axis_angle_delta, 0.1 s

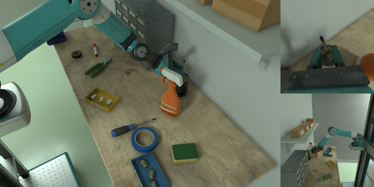R 874 -150 120, 71 -49 -50, -57 -82 0, 32. Camera 386 -674 709, 35 61 -71, 85 -52 -3

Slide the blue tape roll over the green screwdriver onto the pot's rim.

position: -1.0 0.7 0.5; gripper: 4.2
